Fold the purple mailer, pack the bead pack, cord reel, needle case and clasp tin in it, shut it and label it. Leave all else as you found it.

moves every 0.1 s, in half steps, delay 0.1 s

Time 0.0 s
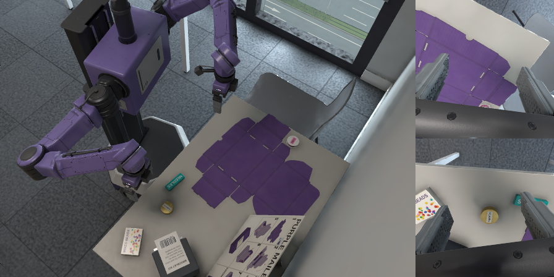C559 R444780369500600500538500592094e365753378 L513762445500600500539500592094e508707528

hold
B501500495
B505500482
B509500464
R500502498 B513499448
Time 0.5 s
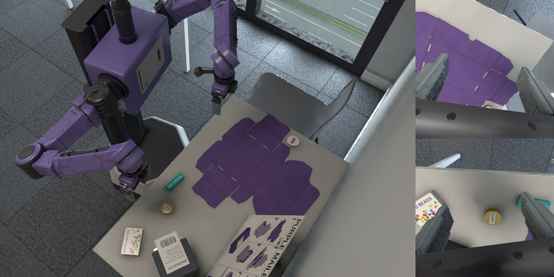C559 R440780368500600500541500591094e363753378 L513761441500600500542500591094e509707526

R497502496 L499502494 B516499438
L497500496 B518499434
B517499435
B515499440
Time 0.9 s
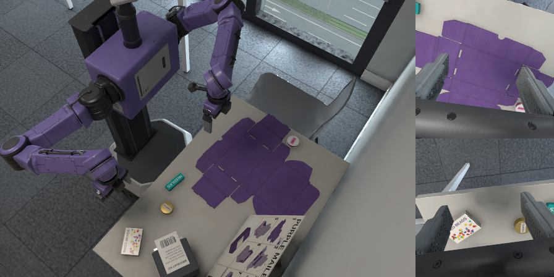C559 R422781362500600500557500582094e348753386 L506762420500600500558500582094e518707507

B513499451
B509500467
B504500485
R505498503 L503500506
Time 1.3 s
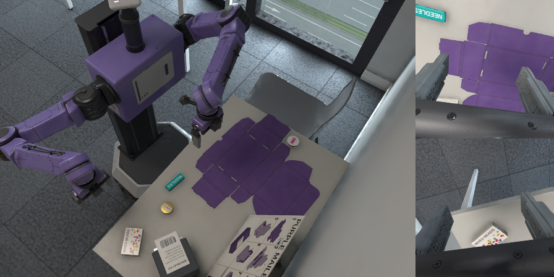C559 R408781360500600500568500574094e337753395 L499762407500600500568499573094e522707488

L503498506
hold
hold
hold
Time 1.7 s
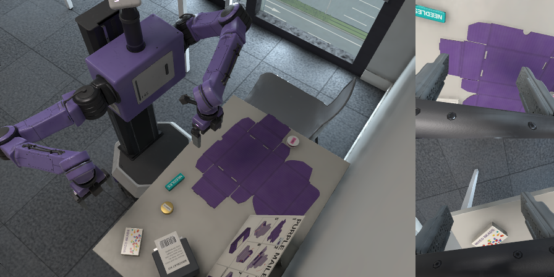C559 R408780360500600500568500574094e337753395 L499762408500600500568500573094e523707488

hold
hold
hold
L505502495498498498500
L516504487493496495500
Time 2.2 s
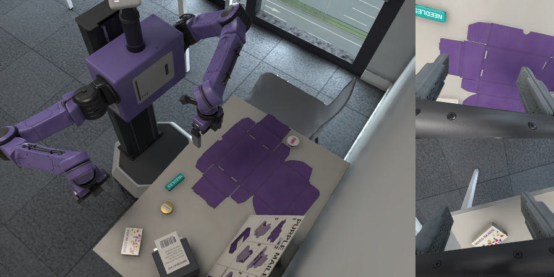C559 R408780360500600500568500574094e337753395 L499762408500600500568500574094e523707488

L530508476486490492500
L546510463480486489500
L562512450473480487500
L576512438465476484500
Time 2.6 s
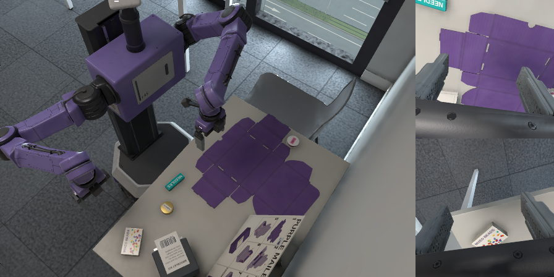C559 R408780360500600500568500574094e337753395 L503763404504600494565502576094e524708488

L590510425456474481500
L601506417448472481500
L610502409442470480500
L613494407434470483500
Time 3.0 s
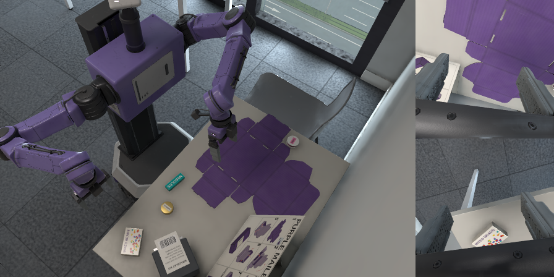C559 R408780360500600500568500574094e337753395 L517765393515595474554513583094e527711489

L613488405428474486500e533528514
L609478405423478489500e533528516
L597472407421486492500e531530515
L574458405419498492500e526530510
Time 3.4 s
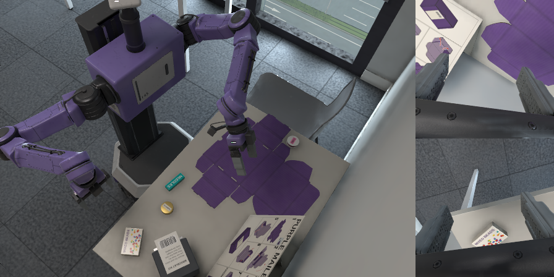C559 R408780360500600500568500574094e337753395 L535763378529578445544540581094e532715491

L542448403419514488500e518528501
L501444404425532487500e509522492
L457456416435550487500e504520487
L419480435452564490500e499518484
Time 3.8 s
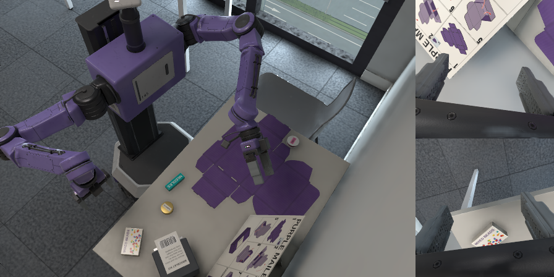C559 R408780360500600500568500574094e337753395 L544756362530546417549568555094e535720491

L404508462473572495500e502518487
L415526489492574501500e505516493
L442532516507568507500e509512503
L471542540524560510500e510506508
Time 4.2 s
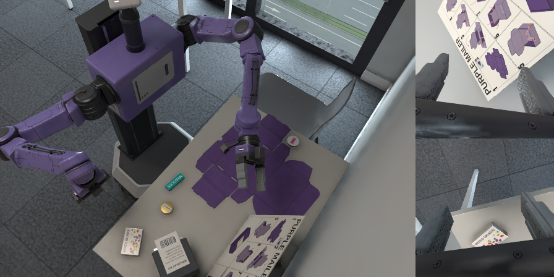C559 R408780360500600500568500574094e337753395 L532754354499526403564574519094e535722489

L493554560538550509500e510504512
L514568577550540507500e511502514
L533580592560532504500e511504514
L551586603567522498500e508502513
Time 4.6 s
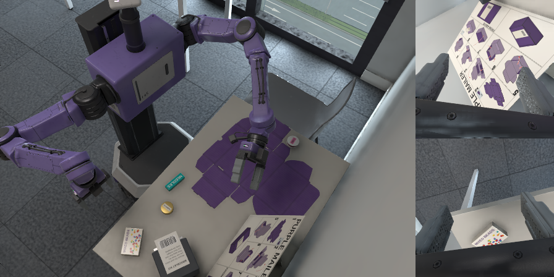C559 R408780360500600500568500574094e337753395 L528762361469540414565575512094e537723491

L566588610572512493500e508502511
L580584616573504489500e506500509
L588576618572496485500e506500509
L592566618568490484500e505500507
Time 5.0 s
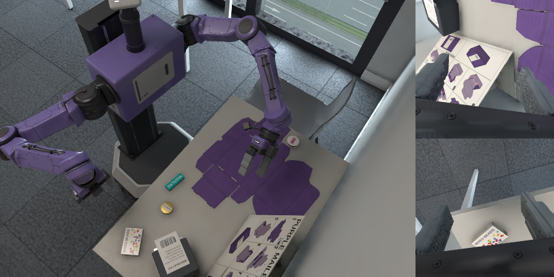C559 R408780360500600500568500574094e337753395 L537775378463568437568566532094e538723493

L593554613564486480500e503498508
L590542608558484482500e503500506
L584530597551484481500e503502504
L572522585544486482500e503502504
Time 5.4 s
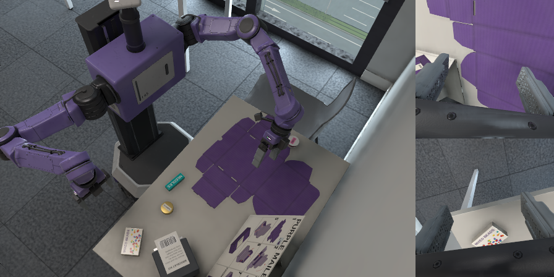C559 R408780360500600500568500574094e337753395 L552785396473589463570544556094e539723495

L559514569536486485500e502502502
L544510551526490487500
L530504533517492491500
L516502520
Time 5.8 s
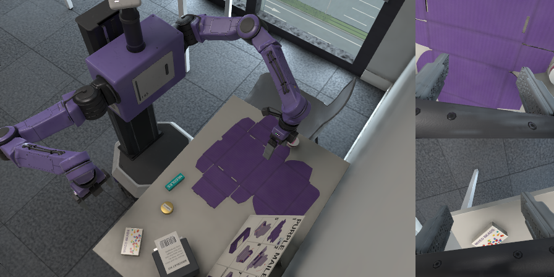C559 R408780360500600500568500574094e337753395 L562788408483597481568525569094e540724496

L508500509
L503500504502500500500
hold
hold
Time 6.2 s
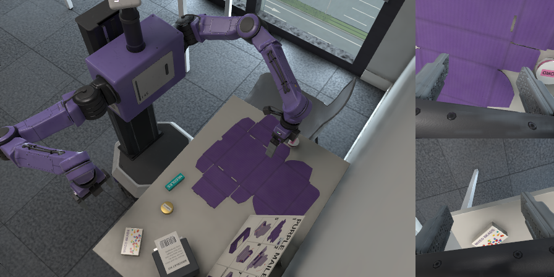C559 R408780360500600500568500574094e337753395 L564788411486598484567521571094e540723496

hold
R555504512502500498460 L500506500500500500460
R610508523505500495460 L500512500500500500460
R654512533507500495460 L500516500500500500460
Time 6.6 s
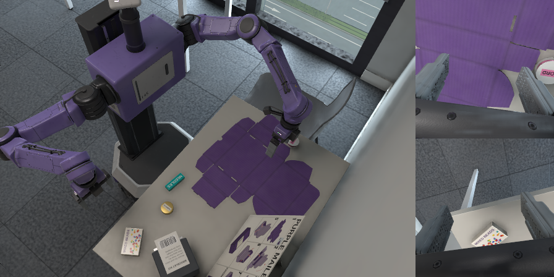C559 R410780361500600500568500574094e338753394 L564788411486598485567521571080e540723496

R671514536507500495460 L502520500500500500460
R676516540507500493460 L500518500500500500460
R676516542506500491460 L500518500500500500478
R676514542506500491484 L498516500
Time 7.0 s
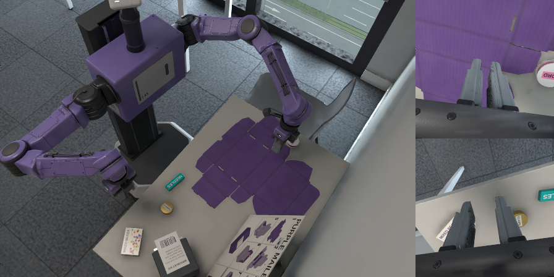C559 R435783366503600504568495573016e354750378 L564791410486598485567521571012e540724495

R676514542506500491500e649494435 L500518500
R678514541506502491500e653498448 L500518500
R678516541508502490500e656506462 L500518500
R678514541508502490500e662504477 L500518500
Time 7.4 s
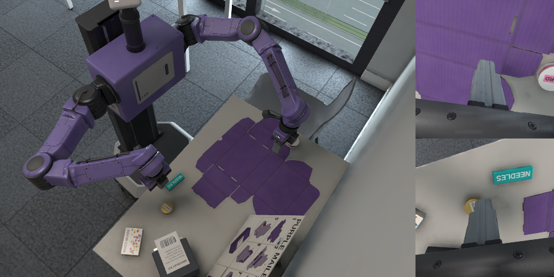C559 R463785372507599508568490573000e377748366 L564794410486598485567521571000e540725495

R678514541508500490500e661504491 L500518502
R678514541506500491500e662510506 L500518502
R678514541506500491500e660512520 L500518500
R676514542506500491500e659512535 L500518500
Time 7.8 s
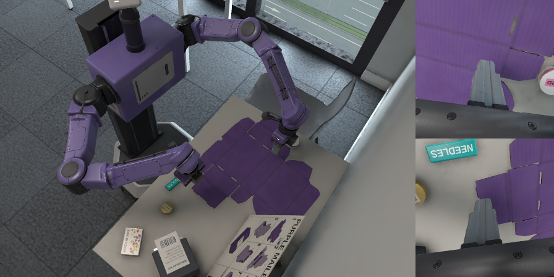C559 R491787379510599512568484572000e403749364 L564797411486598485568521571000e541726495

R676516540506502491500e655510549 L498518500
R676514540506502491500e654510566 L500518500
R676518540506502491500e651512585 L500518500
R665536537506500491500 L500518500
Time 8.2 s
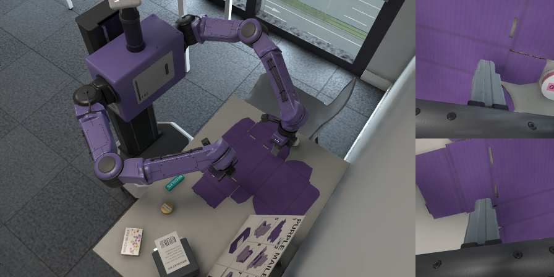C559 R519789385514598516567478571000e429750371 L564800410486598485567521571000e541727495

R646558535504500491500 L500516502
R600570523 L500514500
R553570513 L500510500
R519550503 L498506500
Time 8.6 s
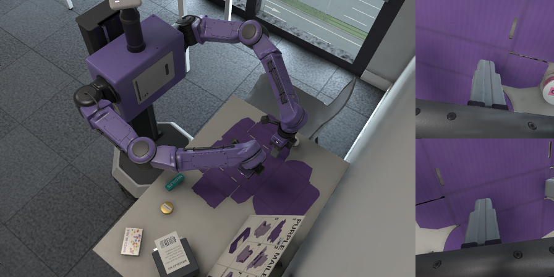C559 R543797391517596520566474570000e450753386 L564803411486598485567521571000e541729494

hold
R502510498
hold
hold
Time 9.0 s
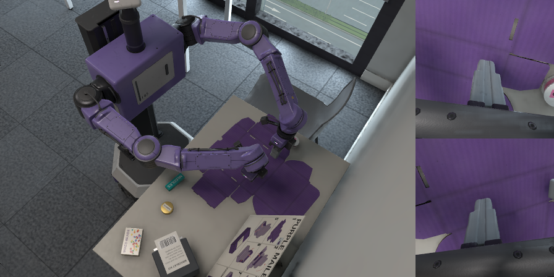C559 R545803391519596520566473570000e452755388 L564803410486598485568521571000e541729494

hold
R500520498502500500500 L502518502
R502538498 L505536503
R502544498502502500500e498526502 L505542503
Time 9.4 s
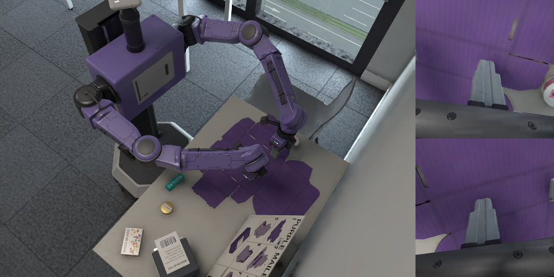C559 R546803391519596520566473570000e452756388 L564804411486598485567521571000e541729494

R502536500e498526502 L502534502
R500520500e498516500 L500520500
hold
R489510504500498500500 L487508504502498500500e504500509
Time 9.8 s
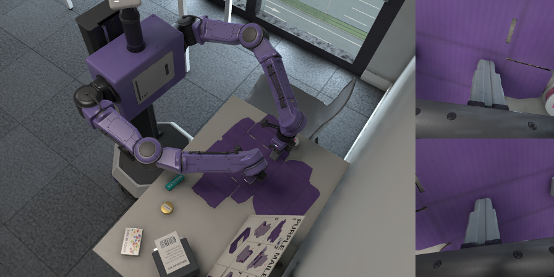C559 R546809391519596520566472569000e452759389 L565809411486598485567521571000e542731494

R479510506 L475508509
R465510510500496502500 L462508513502496502500
R459510511500494502500 L456508514500496502500
R461512511 L458508514500496502500
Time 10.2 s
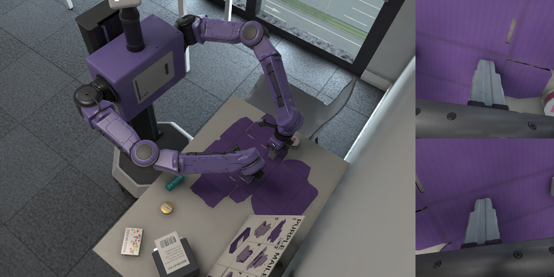C559 R544809391520596520565472570000e449760385 L562809412487598485567520572000e542730495

R467512510 L463508511500496502500
R477508506 L473506509
R487502504 L483498505
R492486501 L492482501
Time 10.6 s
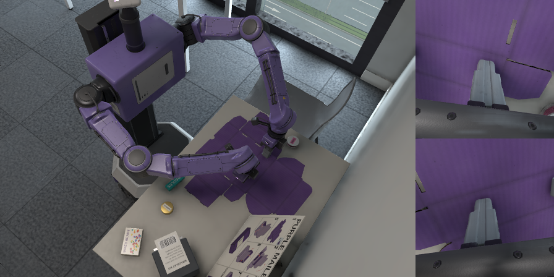C559 R538809393520596520564472572000e444760381 L557809414487598484565520573000e542727498

R498470500 L501466504502500500500
R498464500 L527464528507500495500
R498470502 L553472558514500487500
R498482500500498500500 L575484578519500482500e503480530
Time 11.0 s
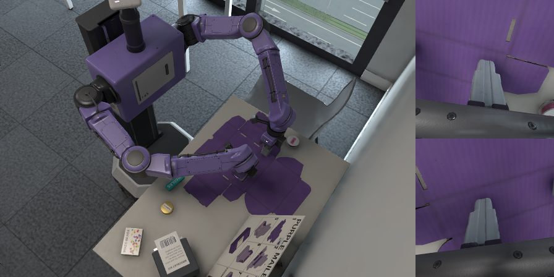C559 R538805393519596521564472571000e443758380 L557805415487598486565519573000e542724499

R502488500e502500502 L582490585521500480500e503482530
R502490500 L570494573520500484500e504490524
L553496556516500487500
L530496533
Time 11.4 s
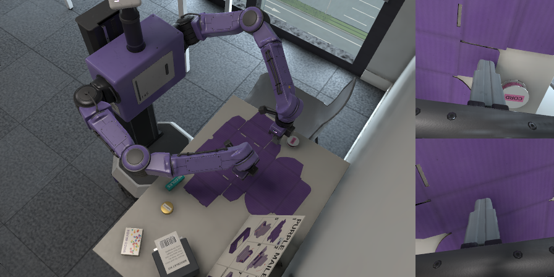C559 R538803393519596521564472572000e444757380 L569803428497600496566505575000e542721504

hold
hold
hold
hold
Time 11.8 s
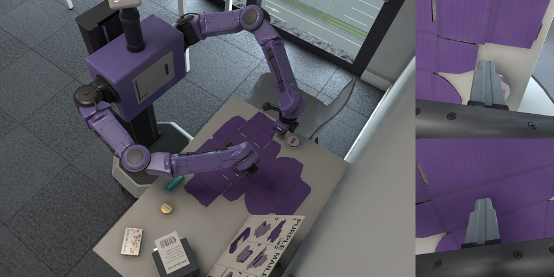C559 R538802393519596521564472572000e444757380 L573803432500600500566500575000e542720505

hold
R500522502 L502524500
R500542502 L504548501
R500550502 L504552499
R500542500 L502540498
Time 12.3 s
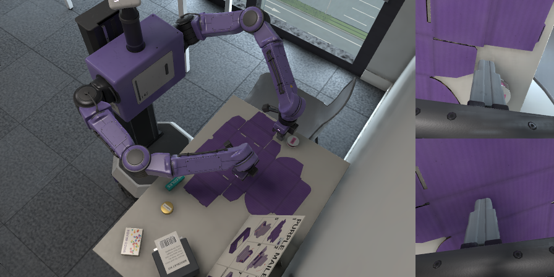C559 R538806394519596521564472572000e444758380 L573807432500600500566500575000e543722504

R498528500 L497520494
R498520500e500518502 L493508493
R498520500e500516502 L490504490
L490500488
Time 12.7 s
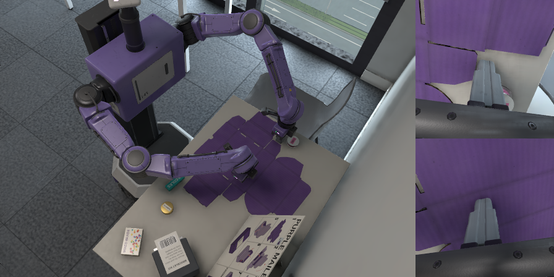C559 R538809393519596521563472572000e443760380 L573810431500600500566500575000e543724503

L492490487495500505500
L494476489488500510500
L489460484474500523500
L481452475465500531500e525516561
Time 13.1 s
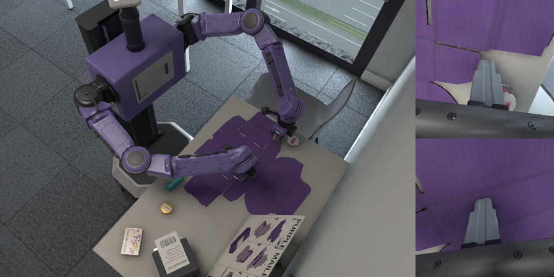C559 R538809393519596521563472572000e443761381 L572808431498600497566504575000e543723503

L469450461462500535500
L456456447465500531500
L443470433479500520500
L440488427493500507500
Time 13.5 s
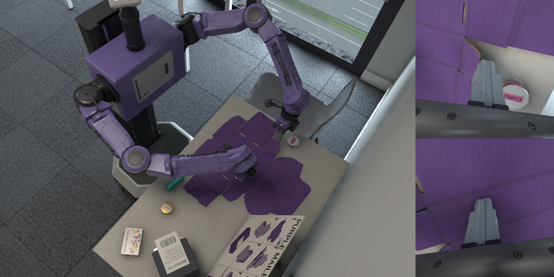C559 R537809393519596520563472572000e443761380 L567800425481596478564529571000e546725511

L441506431509500494500
L446526437518500485500
L456542449523500480500
R500516500 L469550461523500480500
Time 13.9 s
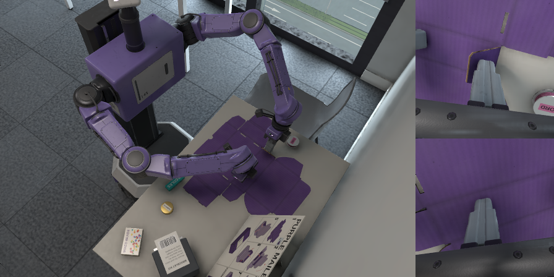C559 R537809393519596521563472572000e443761381 L558801415484597482565524572000e543724502

R500498500 L481544475516500485500
R490476492499502504500 L491534485
R445450443488500512500e466466471 L497524492
R394434387477500520500e438450450 L500516498
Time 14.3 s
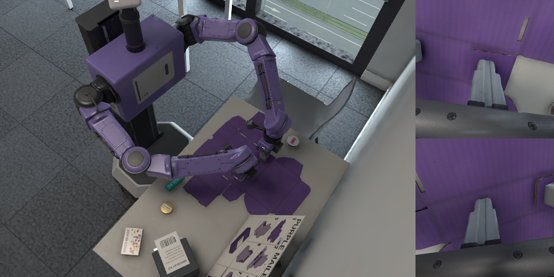C559 R537808393518596520564473572000e443760380 L555808410492599491566512574000e538724492

R367468349468500528500e423462447 L498514500
R372520344467500530500e431484457
R415554389474500525500e457504477
R457558443e486518492
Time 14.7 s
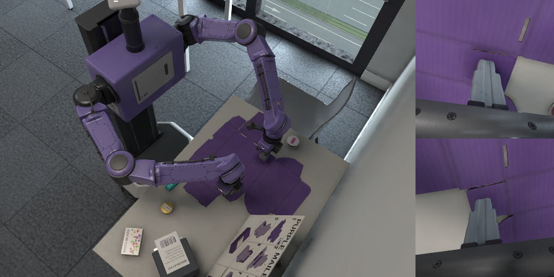C559 R518804371505600504566493574000e433754373 L555808410493599491566512574000e538725491

R489540484 Le506508501
R504522501
R510510508
R512500508
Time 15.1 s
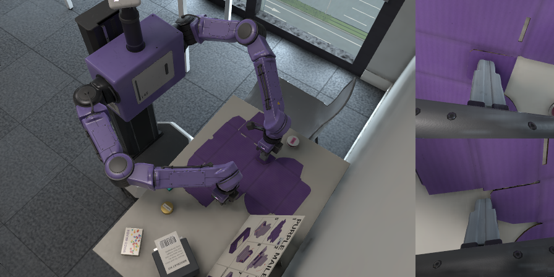C559 R515810367500600500566500575000e431757372 L555808410492599491566512574000e538725492

R510488508507500495500
R512474508514500489500
R517460515526500477500
R522454522535500469500
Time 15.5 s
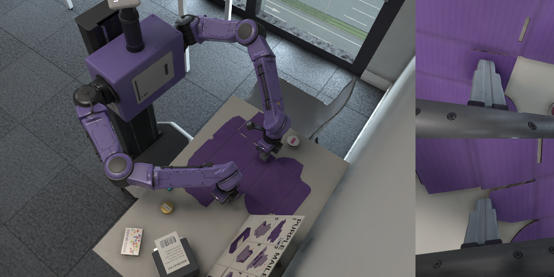C559 R516808368503600503567496574000e431756372 L555808410493599491566512574000e538725492

R535452536539500467500 L496514501500500502500
R546458551535500469500e491512496 L496514499
R558472565e518510509
R565488570507500495500e547500524
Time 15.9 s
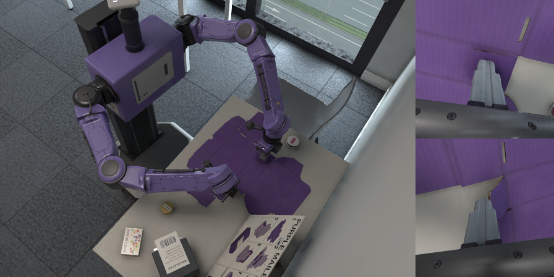C559 R520800373519596522564471571000e427757370 L554808410493599491566512574000e539726492

R563506566493500507500e566492537
R558524561482500515500e578490547
R546540551477500520500
R535548536477500520500 L500512502
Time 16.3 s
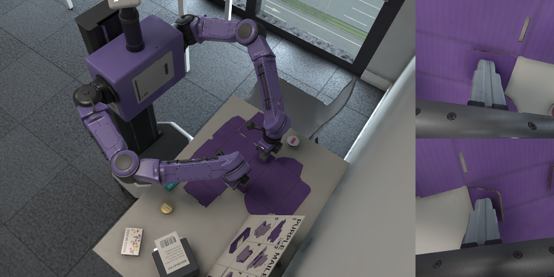C559 R530801384516597518565476572000e436756375 L554808410492599491566512574000e539725492

R522544522482500515500 L500504500498500502500
R512530510493500505500 L500492502495500507500
R499488496508500490500 L505466507486500513500
R485444482523500480500e453500462 L515436518479500518500
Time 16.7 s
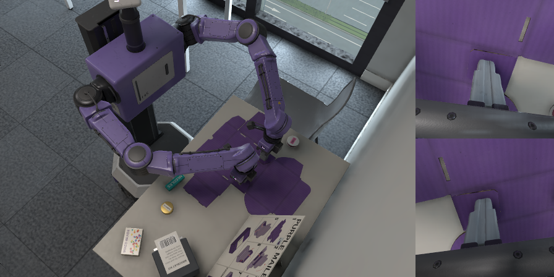C559 R534807387509599510566487574000e445756381 L554808411490599489566515574000e539726492

R465408462519500482500e439480454 L533408539
R447396455509500492500 L544402563495500505500
R438422503e441470464 L529428605507500495500
R433458567e443484467 L499466642518500485500
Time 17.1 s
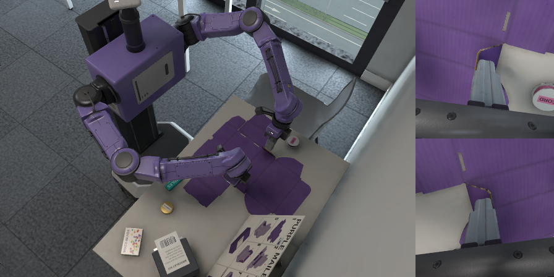C559 R528794382517597518565475572000e437754375 L559794417484597482564524573000e542722503

R430496620e446502471 L467502666523500482500
R430520643502500500500 L442522673523500480500e483446623
R433542648 L419542663522500484500e479460611
R436556642506500497500 L404556643518500487500e476470592
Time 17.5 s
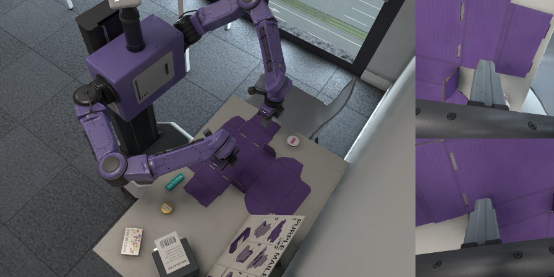C559 R517793399517597518565475572000e428752370 L555794442494600492566510575000e541712521

R448554619 L408554612515500491500e479478563
R459544589 L427544580511500494500e485484539
R475528555 L454528547
L476516525
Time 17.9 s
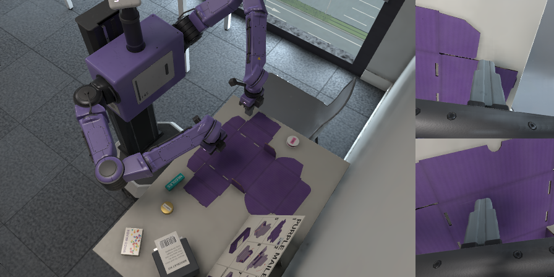C559 R509801417518596520564473572000e425756369 L541801460500600499566501575000e538708534

hold
hold
hold
hold
R500524500502498500500 L500526500500502500500
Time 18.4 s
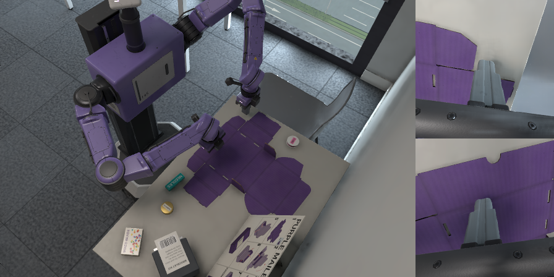C559 R508802419518596520564473572000e425757369 L539803462500600500566500575000e537707535

R500546500 L500548500
R500554500 L498552498
R500546500 L497538496
R500530500 L495520495
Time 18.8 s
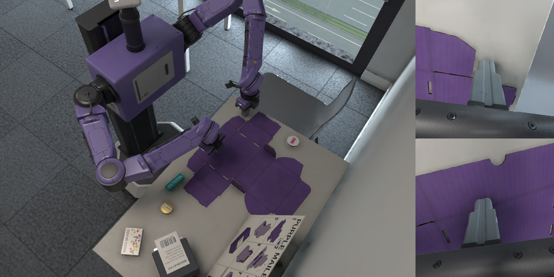C559 R508807419518596521564472572000e424759369 L539808462500600500566500575000e538709533

R498522500 L491508494
L490504490
L490500488
L492490487495500505500e505510515
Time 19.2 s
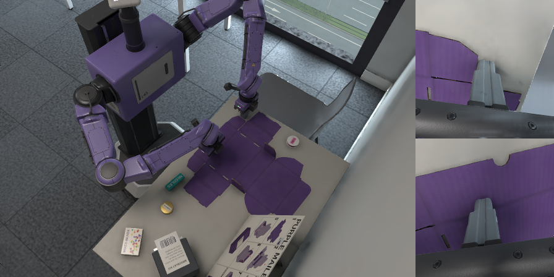C559 R509809419519596521563472572000e424760369 L538810461500600500567500575000e539709530

L494476489486500513500
L489460482474500523500
L481450475463500533500
L469450461461500533500
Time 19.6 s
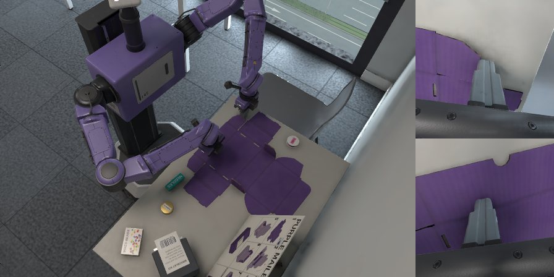C559 R508809419519596520563472572000e424760369 L538807460496600495567506574000e540711535

L458456447465500531500
L445470433479500520500
L442488427493500507500e502482441
L443504431507500493500e491458402
